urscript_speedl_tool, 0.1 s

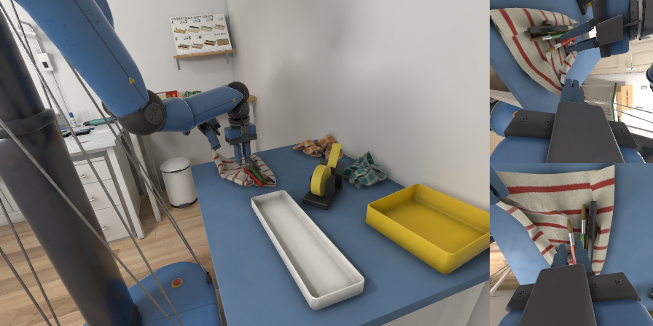R -40 350 777, -1 100 3, 92 0 40, 20. L -139 314 851, 32 47 -82, -32 -76 -56, 2. Base. Camera 397, -4 42 91, 100 10 0

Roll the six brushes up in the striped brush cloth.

speedl(in_tool([-0.029, -0.019, -0.051, 0.00, 0.21, 0.01]), a=5) # right
rq_move(200) # right
speedl(in_tool([0.000, 0.000, 0.000, 0.00, 0.00, 0.00]), a=5) # left
rq_move(254) # left
set_base([0.000, 0.000, 0.00])
